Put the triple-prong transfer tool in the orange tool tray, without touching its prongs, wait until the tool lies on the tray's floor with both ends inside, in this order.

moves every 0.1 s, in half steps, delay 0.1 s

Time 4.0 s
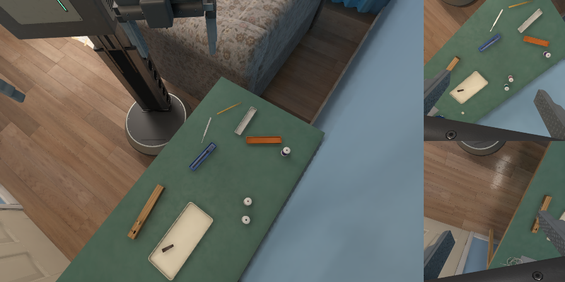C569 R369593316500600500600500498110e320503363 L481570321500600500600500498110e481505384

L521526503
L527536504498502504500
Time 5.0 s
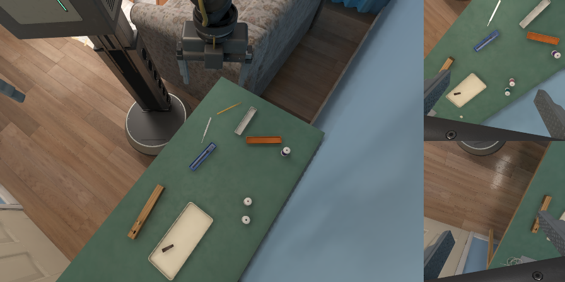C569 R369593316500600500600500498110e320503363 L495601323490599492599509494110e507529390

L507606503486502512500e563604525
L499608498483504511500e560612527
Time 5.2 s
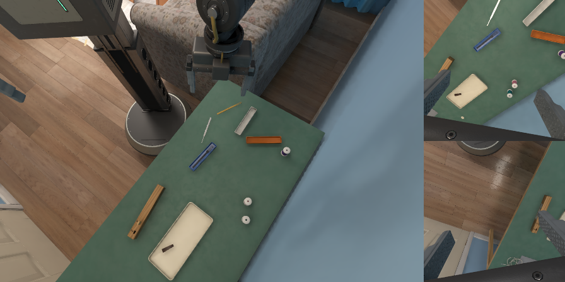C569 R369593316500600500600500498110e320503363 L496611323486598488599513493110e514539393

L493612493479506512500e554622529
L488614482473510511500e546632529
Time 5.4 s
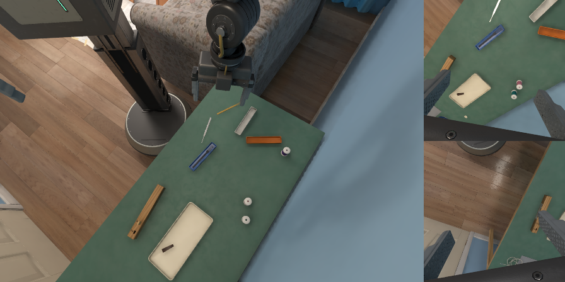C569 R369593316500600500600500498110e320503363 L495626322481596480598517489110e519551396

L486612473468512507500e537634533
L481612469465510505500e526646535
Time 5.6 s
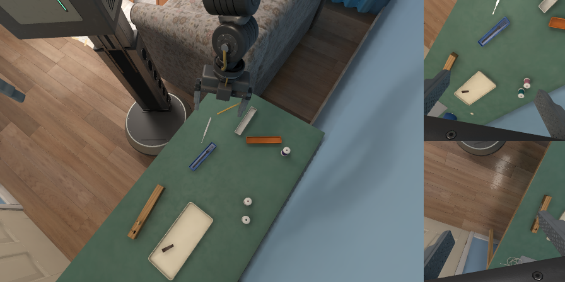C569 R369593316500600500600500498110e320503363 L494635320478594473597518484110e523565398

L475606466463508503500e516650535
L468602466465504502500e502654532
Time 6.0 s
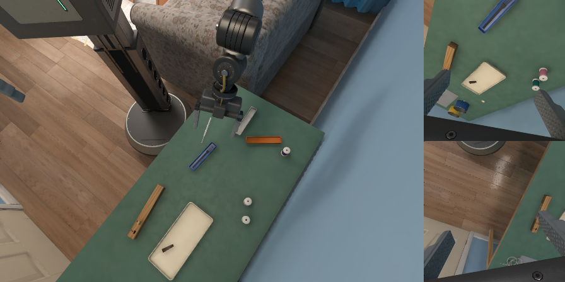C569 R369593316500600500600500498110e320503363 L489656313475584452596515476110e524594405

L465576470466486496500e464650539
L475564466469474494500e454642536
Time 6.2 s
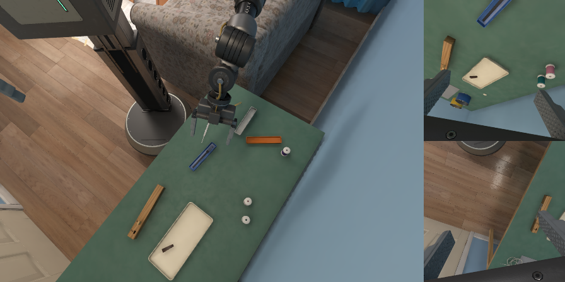C569 R369593316500600500600500498110e320503363 L485664310478578442597511479110e521609409

L488552465471462493500e443634529
L498542468476454492500e435628525
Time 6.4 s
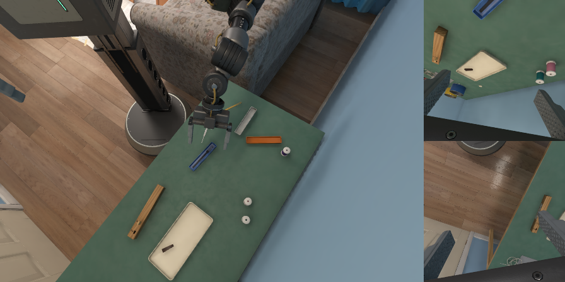C569 R369593316500600500600500498110e320503363 L483669307487572432599508490110e516622412

L504538478483450492500e427620521
L503536493489448495500e421610515
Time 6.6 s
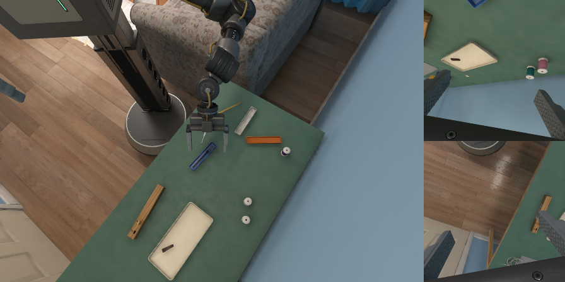C569 R369593316500600500600500498110e320503363 L484673304501568427600505506110e508635414

L500538507496448498500e414600512
L494540519503450501500e412592509
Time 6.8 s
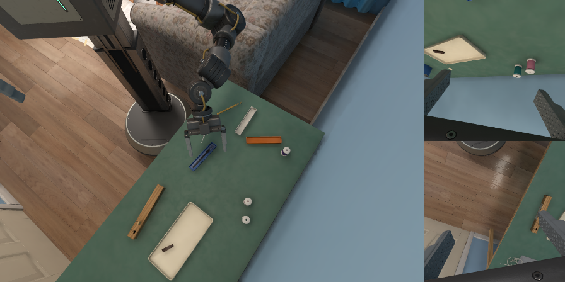C569 R369593316500600500600500498110e320503363 L484677305514567427597505524110e500645415

L487540528508454502500e411580505
L479542536513456505500e413572504
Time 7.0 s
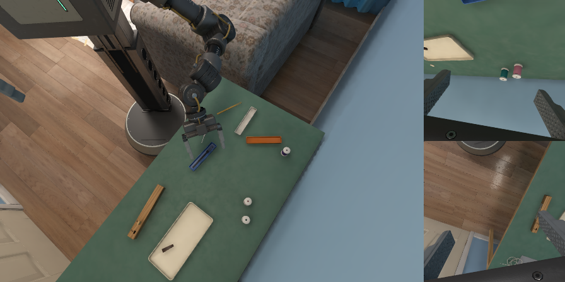C569 R369593316500600500600500498110e320503363 L482681307525569432592505539110e491653416

L472538541516460506500e418560500
L467536544517464508500
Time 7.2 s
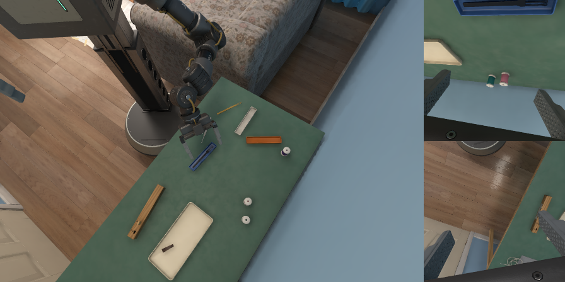C569 R369593316500600500600500498110e320503363 L480685311533573440585505552110e483660416

L464532544518470509500
L465528541518474509500e432536496
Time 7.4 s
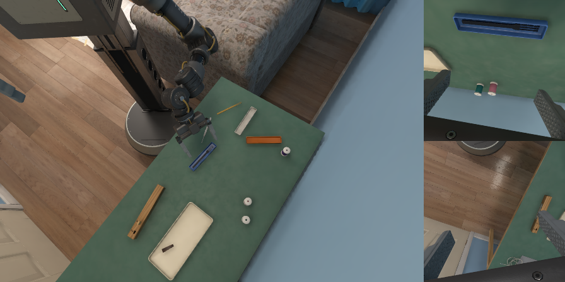C569 R369593316500600500600500498110e320503363 L475690317536579450577504563110e476664416

L461526539518478509500e439530496
L466520535517482508500e456520496
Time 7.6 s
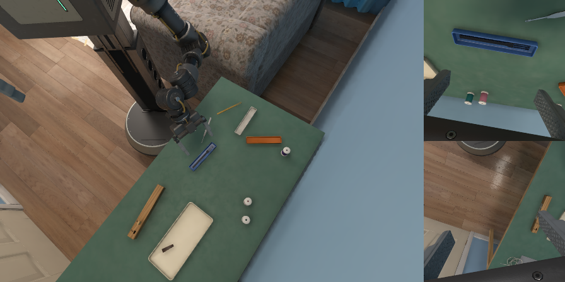C569 R369593316500600500600500498110e320503363 L472692320537582456574503568110e469667415

L470516527514486507500e459518496
L476512521512490507500e466514496
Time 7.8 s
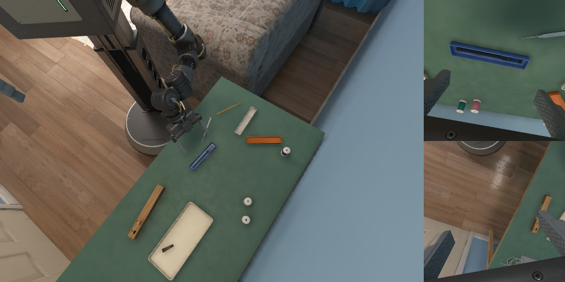C569 R369593316500600500600500498110e320503363 L469693323537585462570501571110e465669415

L481508515508494504500
L490504510504496502500
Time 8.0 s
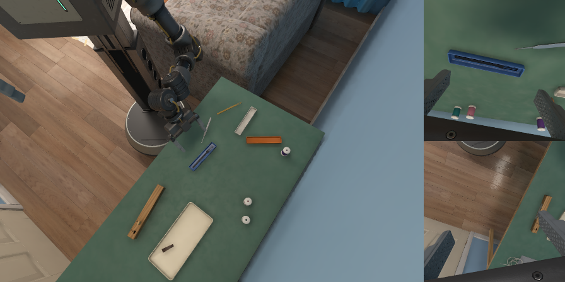C569 R369593316500600500600500498110e320503363 L467694325536587466568500573110e463670415

hold
hold
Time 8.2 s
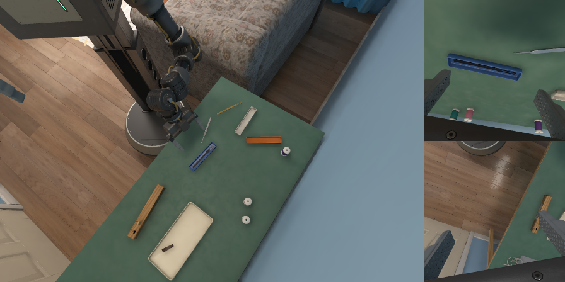C569 R369593316500600500600500498110e320503363 L467694325536587467568500574110e462670415

L499500498500500500460
L498504487498500497460
L495510472493500493460
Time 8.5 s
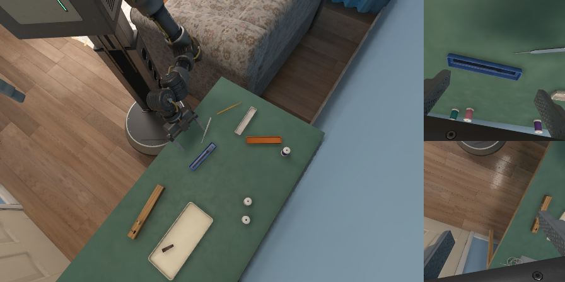C569 R369593316500600500600500498110e320503363 L466694325536587467568500574105e464669414

L491518448487500487460
L487528431484502484460
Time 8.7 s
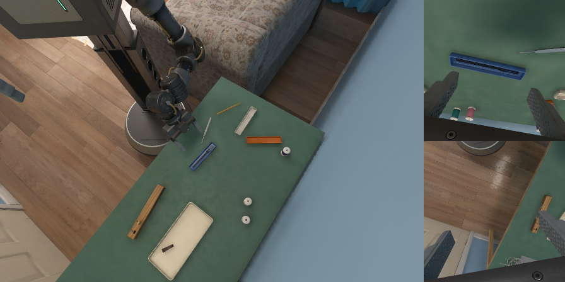C569 R369593316500600500600500498110e320503363 L466696321539585464567500574076e474665408

L488532426483502482460
L491532429483500482460
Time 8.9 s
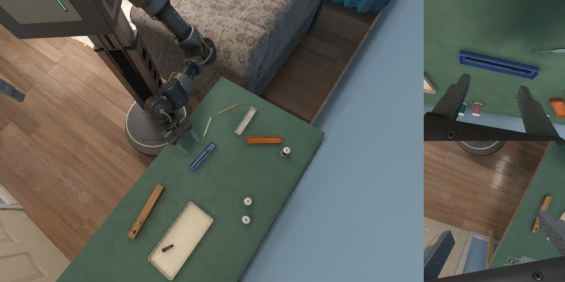C569 R369593316500600500600500498110e320503363 L465699314545579459568500574047e485656395

L490532432484500484500
L490534439485500486500
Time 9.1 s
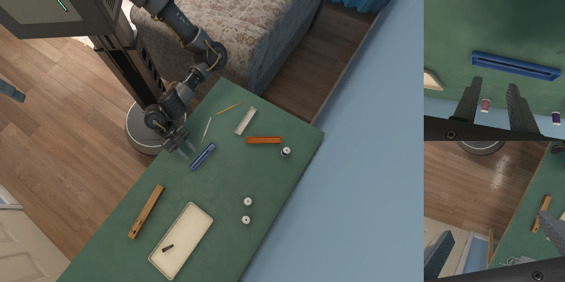C569 R369593316500600500600500498110e320503363 L463703305551572453567500574014e490648381

L492540450488500489500
L498538468492500491500
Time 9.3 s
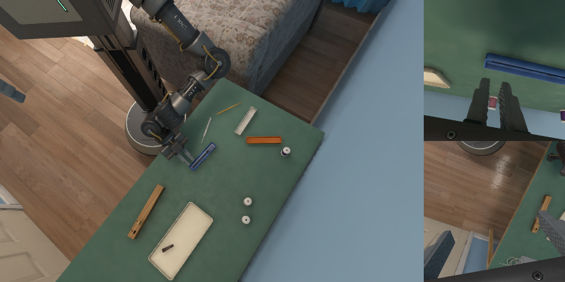C569 R369593316500600500600500498110e320503363 L463705301554568451567500574014e490642370

L498532487
L497520499
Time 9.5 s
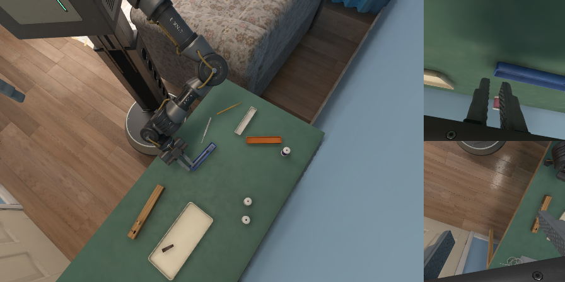C569 R369593316500600500600500498110e320503363 L463709298556565449567500574014e488640365

L499512503
hold
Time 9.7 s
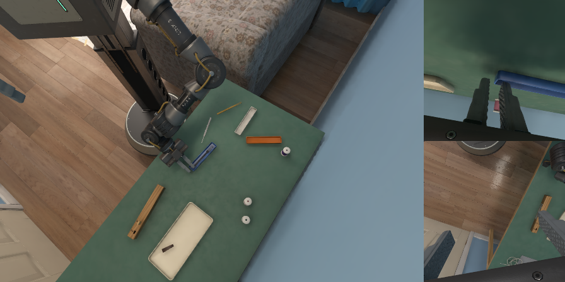C569 R369593316500600500600500498110e320503363 L463711298556566449567500574014e488640364

hold
hold
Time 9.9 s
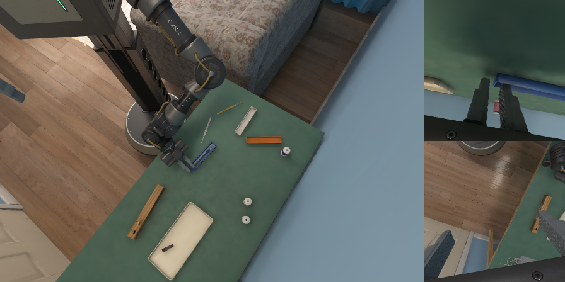C569 R369593316500600500600500498110e320503363 L463711298556566449567500574014e488640364

L500500500500500500486
hold
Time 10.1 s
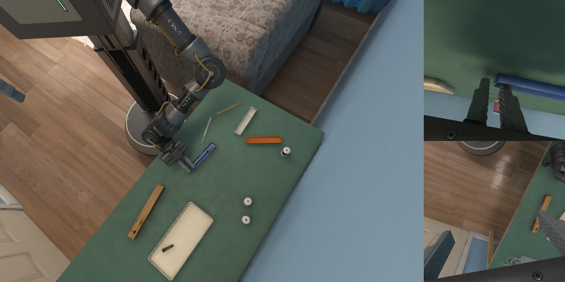C569 R369593316500600500600500498110e320503363 L463712298556566449567500574014e488640364

hold
hold
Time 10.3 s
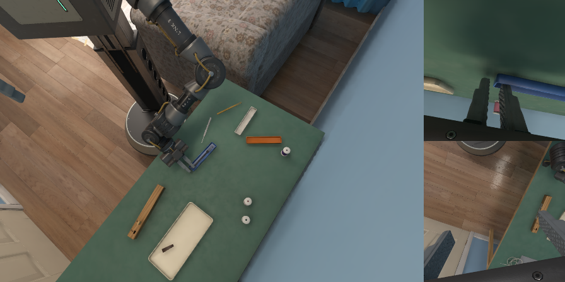C569 R369593316500600500600500498110e320503363 L463712298556566449567500574006e488640364

hold
hold
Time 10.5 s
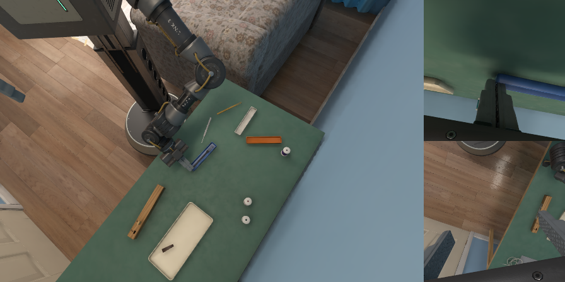C569 R369593316500600500600500498110e320503363 L463712298556566449567500574001e488640364

L500496500502502499500
L503480501503506498500
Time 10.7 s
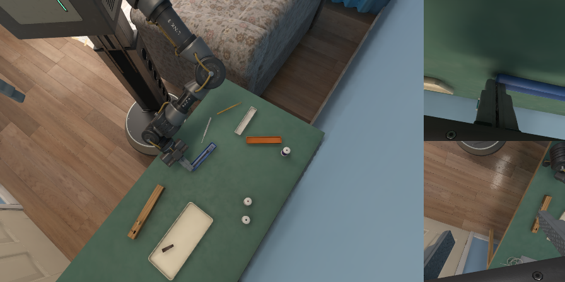C569 R369593316500600500600500498110e320503363 L463711298556566449568500574001e488640364

L511468498510516490500
L523470491526538475500
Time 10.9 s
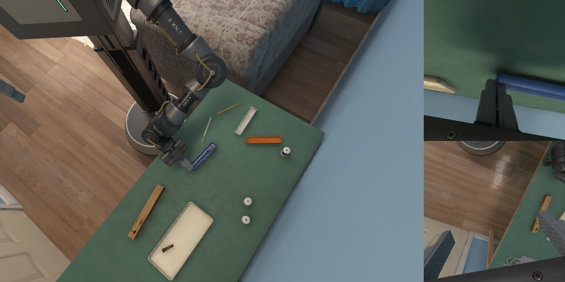C569 R369593316500600500600500498110e320503363 L464708298555566449571496570001e489639366

L534482486540560459500e526450470
L543492485547574451500e526418446
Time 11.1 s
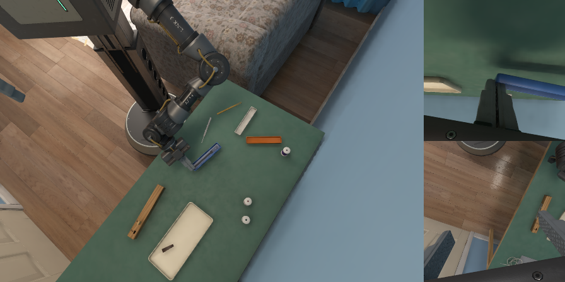C569 R369593316500600500600500498110e320503363 L468706296552565445584472547001e492635364

L546500486547576449500
L547502487548576446500
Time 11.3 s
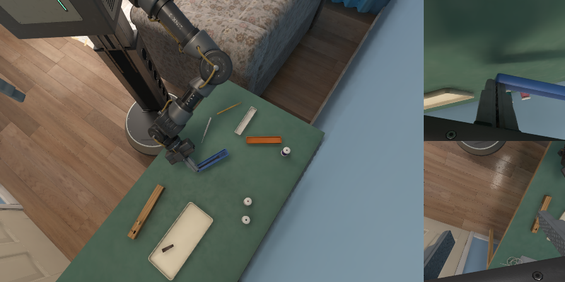C569 R369593316500600500600500498110e320503363 L471706295550565443586456525001e494625357

L549502491547578444500
L550504495546578442500
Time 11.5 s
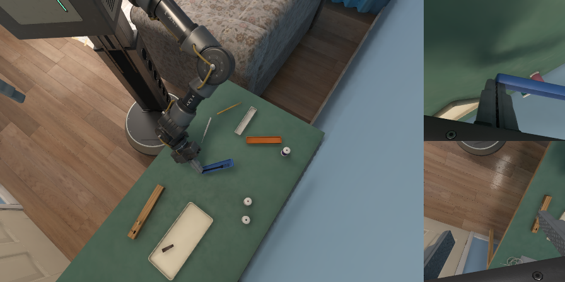C569 R369593316500600500600500498110e320503363 L476706294547565440578438494001e495615351

L553504496544578441500e504434473
L551504497543578439500e517458500
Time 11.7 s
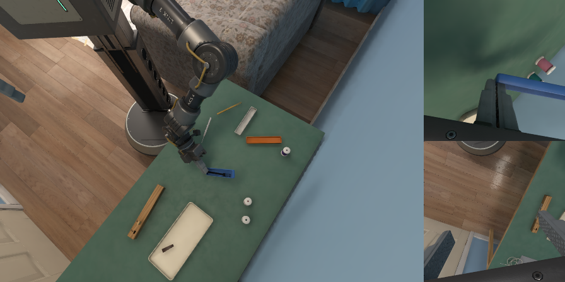C569 R369593316500600500600500498110e320503363 L481707293543565438558427464001e495607347

L552506498541578439500e527476518
L553504500537580436500e528484524
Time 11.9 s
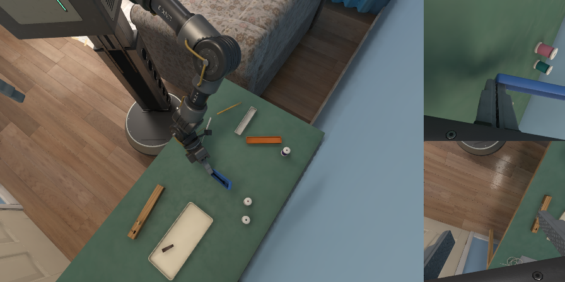C569 R369593316500600500600500498110e320503363 L486707293540566436530425441001e497604349

L554504497535580435500e530490530
L557502498534578433500e533496538
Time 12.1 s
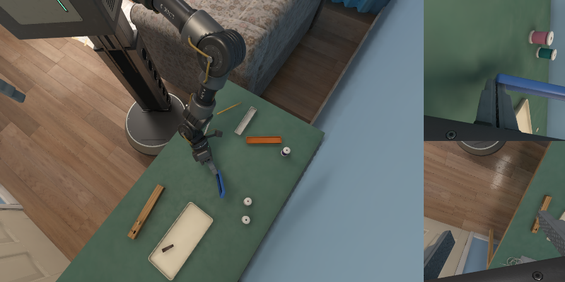C569 R369593316500600500600500498110e320503363 L492708293537565433495430429001e500603351

L557502498533578434500e535506549
L558502500530580434500e535508551
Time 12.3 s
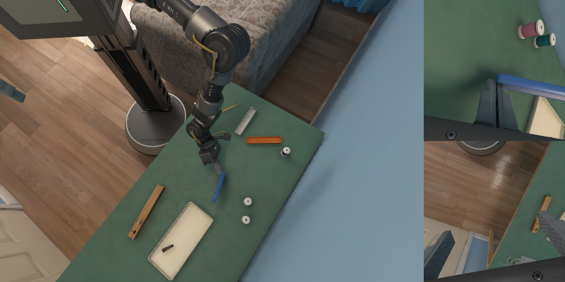C569 R369593316500600500600500498110e320503363 L497708292533565432461444427001e504604356

L557502498527576436500e532510551
L552502498523570438500e528514549
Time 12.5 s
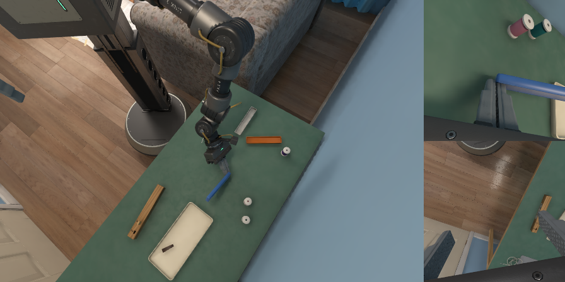C569 R369593316500600500600500498110e320503363 L503708292529565430431463437001e507604361

L547500497516560445500e522516543
L538500496507548454500e514524539
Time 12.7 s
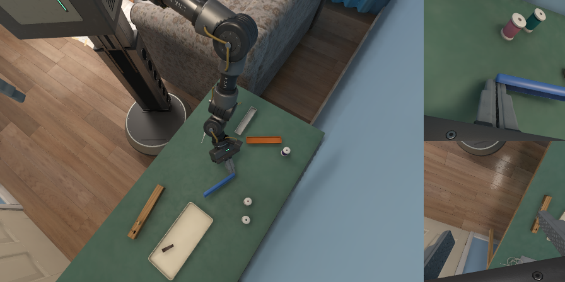C569 R369593316500600500600500498110e320503363 L509709291526564427411486456001e509606365

L527504496494534463500e503540529
L517508496480520470500e490560524
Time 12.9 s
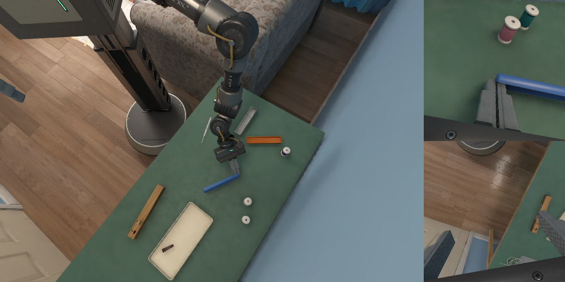C569 R369593316500600500600500498110e320503363 L511709291525560424407494464001e510609368

L509510499472512476500e479576519
L504510499472506483500e476574519
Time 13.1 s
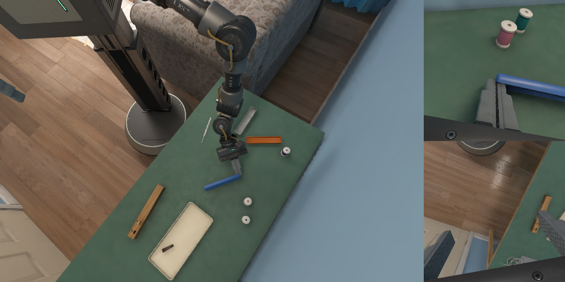C569 R369593316500600500600500498110e320503363 L512710290526551418405499469001e508616370

L501506502477502491500e480558516
hold
